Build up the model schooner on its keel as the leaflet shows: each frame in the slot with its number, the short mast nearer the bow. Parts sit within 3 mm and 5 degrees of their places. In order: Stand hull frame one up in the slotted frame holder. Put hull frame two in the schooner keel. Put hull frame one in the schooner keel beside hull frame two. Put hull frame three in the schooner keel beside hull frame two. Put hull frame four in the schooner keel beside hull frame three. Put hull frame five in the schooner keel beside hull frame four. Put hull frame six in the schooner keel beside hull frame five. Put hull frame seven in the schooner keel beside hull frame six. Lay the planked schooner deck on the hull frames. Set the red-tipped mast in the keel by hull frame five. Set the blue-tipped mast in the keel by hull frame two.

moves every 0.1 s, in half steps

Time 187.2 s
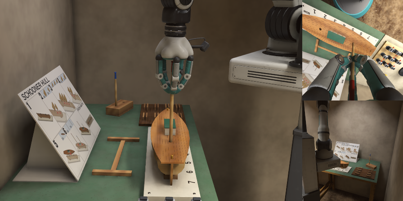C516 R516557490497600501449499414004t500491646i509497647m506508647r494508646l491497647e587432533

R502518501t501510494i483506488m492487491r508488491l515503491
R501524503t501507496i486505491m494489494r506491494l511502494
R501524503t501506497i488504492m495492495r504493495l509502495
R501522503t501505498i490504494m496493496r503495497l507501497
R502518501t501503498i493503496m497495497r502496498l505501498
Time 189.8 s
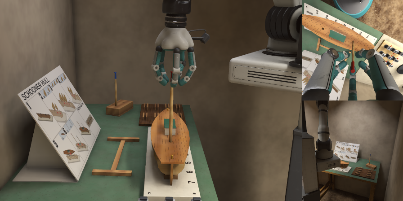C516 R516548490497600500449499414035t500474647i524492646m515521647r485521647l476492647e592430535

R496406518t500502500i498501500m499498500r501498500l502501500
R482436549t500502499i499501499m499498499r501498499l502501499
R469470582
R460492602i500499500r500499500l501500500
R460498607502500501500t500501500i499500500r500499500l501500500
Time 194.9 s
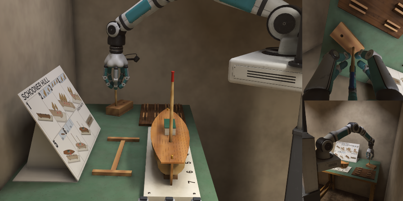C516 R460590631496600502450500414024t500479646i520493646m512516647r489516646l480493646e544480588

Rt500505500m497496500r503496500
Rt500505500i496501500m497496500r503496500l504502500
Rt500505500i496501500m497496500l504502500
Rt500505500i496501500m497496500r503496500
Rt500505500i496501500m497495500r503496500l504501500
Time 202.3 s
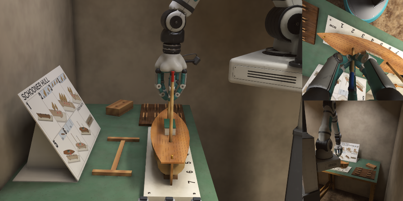C516 R517575535497600502449500414010t500486647i513495647m508510647r492510647l487496647e581433545

Rt500493500i507498500m505507500r495507500l493498500
Ri506499500r497506500
Rm502503500l497499500
hold
hold
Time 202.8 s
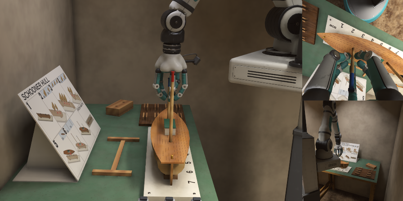C516 R517575535497600502449500414025t500479647i520494647m512517647r488517646l481494647e581433545

hold
hold
hold
hold
Ri500500499
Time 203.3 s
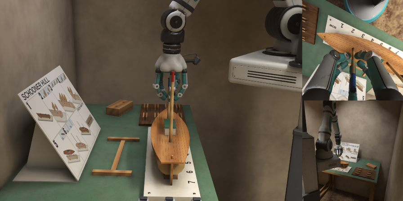C516 R517575535497600502449500414025t500479647i520494647m512517647r488517646l480494647e581433545

hold
hold
hold
hold
hold
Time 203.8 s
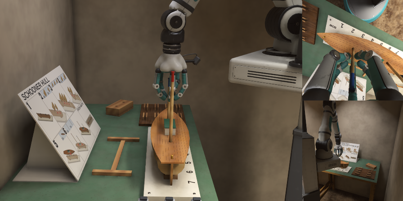C516 R517575535497600502449500414025t500479647i520494646m512517647r488517646l480494647e581433545

hold
hold
hold
hold
R502472501t500497500i503499500m502503500r498503500l497499500
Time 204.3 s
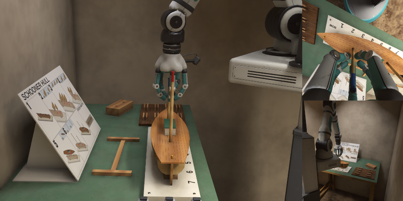C516 R517575535497600502449500414025t500479647i520494646m512517647r488517646l480493647e581433545

R502442501t500494500i506498500m504505500r496505500l494498500
R504416500
R504406500
R502404501499500506500
R502414501499500513500t500499500m501501500r499501500l498500500
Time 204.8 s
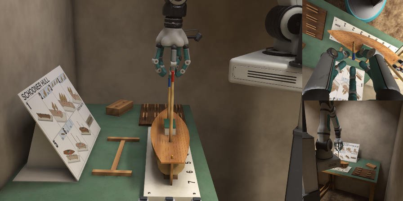C516 R517555535495600502449499414037t500474647i525492646m516521647r484522646l475492647e598427547

R504442500499500522500t500495500i504498500m502504500r497504500l496499500
R506468501499500530500t500492500i507497500m504506500r495506500l493498500
R505482503499500535500t500490500i510496500m506508500r494508500l490497500
R505484503498500534500
R504486500498500528500
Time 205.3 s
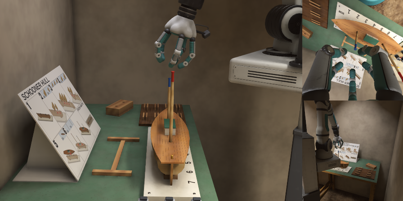C516 R517545535467594500452483414057t500463647i535488646m522529647r478529646l465489647e617425551

R504490500499500522500
R502494501
R501498503500500504500
hold
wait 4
R503500503
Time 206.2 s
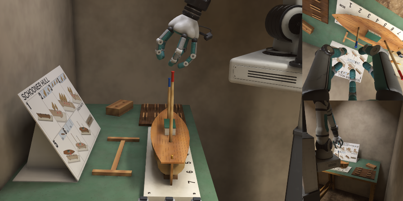C516 R517544535460592500453480414059t500462647i536488646m522530647r478530646l464489647e622426552

hold
hold
hold
hold
hold
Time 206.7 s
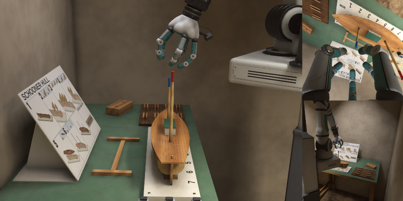C516 R517544535460592500453480414059t500462647i536488646m522530647r478530646l464489647e622426552

hold
hold
hold
hold
hold
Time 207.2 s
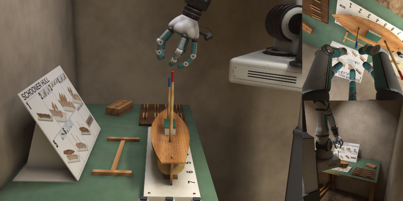C516 R517544535460592500453480414059t500462647i536488646m522530647r478530646l464489647e622426552

done
